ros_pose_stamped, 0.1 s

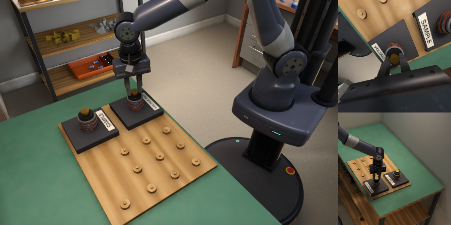R 428 -342 108, 0 0 -100, 89 -45 0, 27. Base. Camera 885 209 656, -56 -48 -68, -66 75 1
pose: {position: {x: 0.4276, y: -0.3424, z: 0.1078}, orientation: {x: -0.852, y: -0.523, z: -0.001, w: 0.001}}
gripper: {position: 0.0268}
base: {forward: 0.0000, left: 0.0000, turn_left: 0.000}

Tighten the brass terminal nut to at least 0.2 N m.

pose: {position: {x: 0.4282, y: -0.3418, z: 0.1083}, orientation: {x: -0.953, y: -0.302, z: 0.000, w: 0.004}}
gripper: {position: 0.0128}
base: {forward: -0.0002, left: 0.0001, turn_left: 0.000}
